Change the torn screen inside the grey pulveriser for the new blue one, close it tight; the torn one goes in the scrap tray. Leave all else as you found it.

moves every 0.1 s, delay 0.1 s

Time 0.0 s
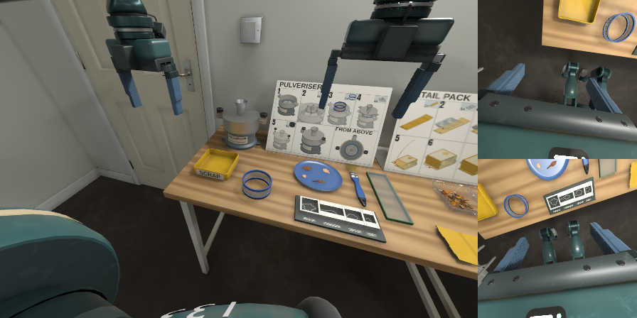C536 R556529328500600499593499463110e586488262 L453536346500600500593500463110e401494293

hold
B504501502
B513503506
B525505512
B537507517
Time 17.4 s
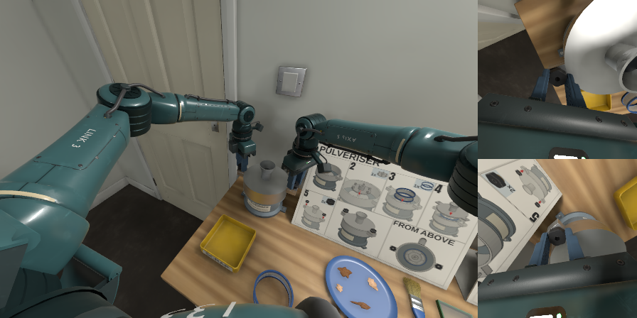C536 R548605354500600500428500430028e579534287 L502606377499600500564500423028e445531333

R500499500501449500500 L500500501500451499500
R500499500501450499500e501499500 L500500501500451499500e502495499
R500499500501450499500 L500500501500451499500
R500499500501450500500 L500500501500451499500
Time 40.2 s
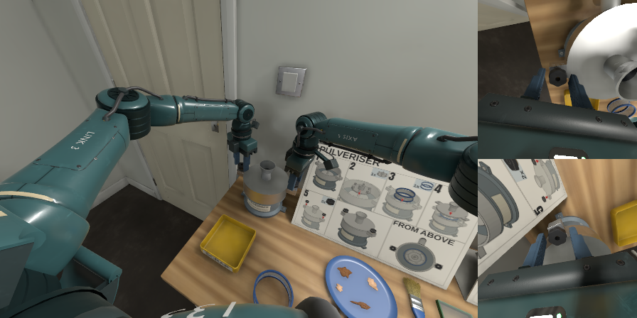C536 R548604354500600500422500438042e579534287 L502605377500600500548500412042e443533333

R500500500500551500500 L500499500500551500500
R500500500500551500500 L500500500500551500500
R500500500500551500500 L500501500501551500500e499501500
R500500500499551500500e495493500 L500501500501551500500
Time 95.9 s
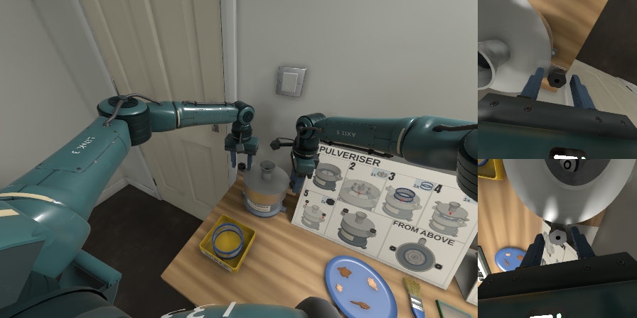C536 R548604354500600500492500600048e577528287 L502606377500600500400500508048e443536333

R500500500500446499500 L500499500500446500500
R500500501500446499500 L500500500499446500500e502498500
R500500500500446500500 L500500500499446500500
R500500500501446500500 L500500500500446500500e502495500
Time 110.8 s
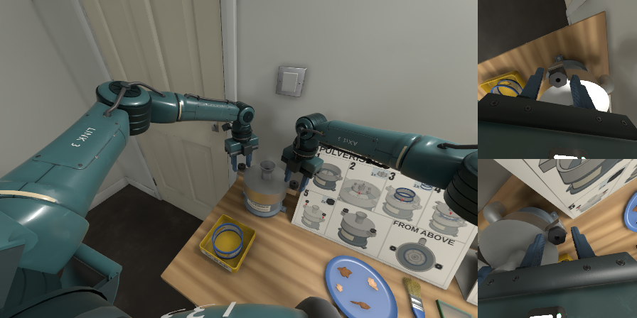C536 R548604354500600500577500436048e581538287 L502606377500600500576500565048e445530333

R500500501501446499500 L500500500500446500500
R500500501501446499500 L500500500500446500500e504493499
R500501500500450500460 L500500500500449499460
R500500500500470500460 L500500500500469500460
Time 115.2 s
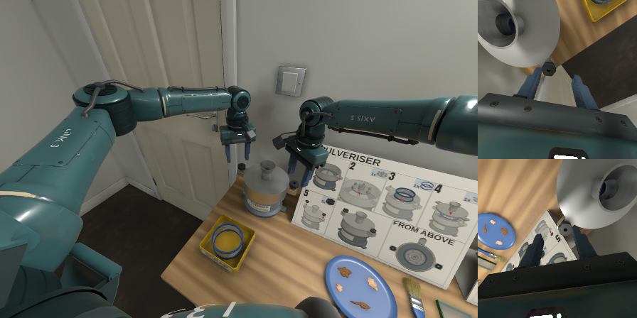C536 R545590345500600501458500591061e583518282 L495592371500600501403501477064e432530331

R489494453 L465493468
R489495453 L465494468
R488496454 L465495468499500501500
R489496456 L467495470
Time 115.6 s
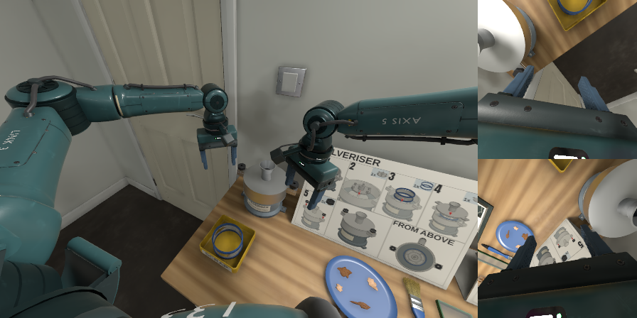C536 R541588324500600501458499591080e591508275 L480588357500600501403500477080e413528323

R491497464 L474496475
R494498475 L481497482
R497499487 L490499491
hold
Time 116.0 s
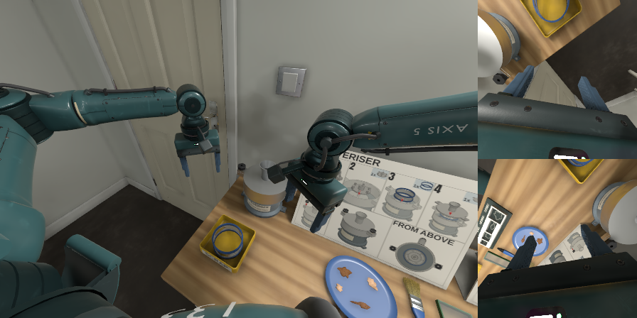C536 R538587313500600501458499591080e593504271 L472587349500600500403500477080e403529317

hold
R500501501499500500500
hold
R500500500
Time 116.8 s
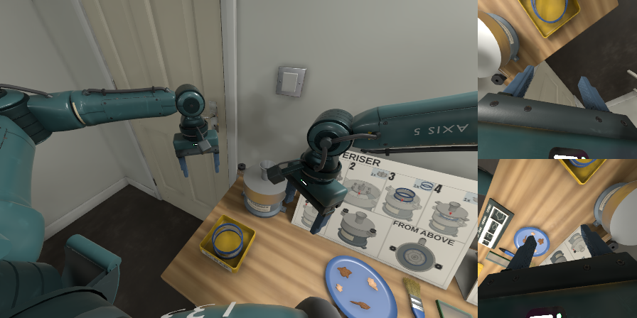C536 R538587313500600500458500591080e593504271 L472587349500600500403500477080e404529317

hold
hold
hold
hold
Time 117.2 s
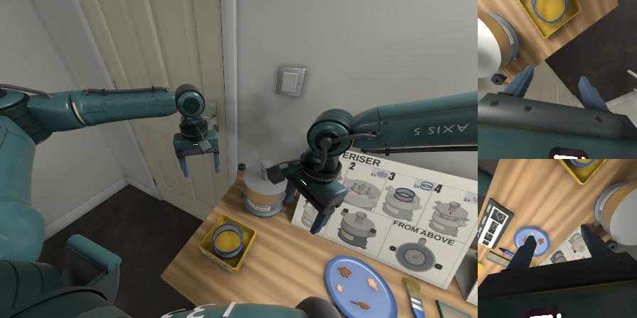C536 R538587313500600500458500591080e593504271 L472587349500600500403500477080e404529317

done
